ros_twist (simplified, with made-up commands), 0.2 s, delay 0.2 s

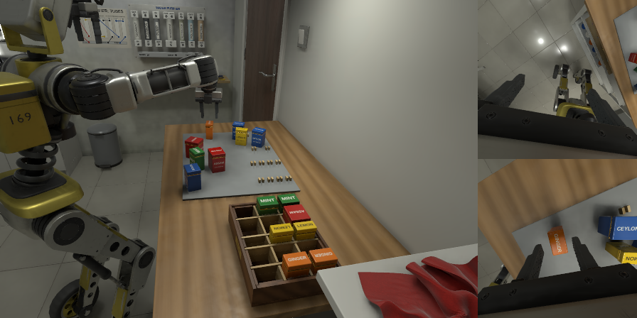R 594 -126 117, 14 9 -99, 56 -83 0, 51. L 325 240 411, 0 0 -100, 0 -100 0, 110. Base. Camera -294 -850 507, 75 47 -47, 55 -83 4

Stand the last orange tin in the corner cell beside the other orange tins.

right_twist: {linear: {x: 0.001, y: -0.003, z: -0.055}, angular: {x: 0.00, y: 0.00, z: 0.05}}
right_gripper: {position: 0.051}
left_twist: {linear: {x: 0.000, y: 0.000, z: 0.000}, angular: {x: 0.00, y: 0.00, z: 0.00}}
left_gripper: {position: 0.110}
cmd_vel: {linear: {x: 0.000, y: 0.000}, angular: {z: 0.00}}
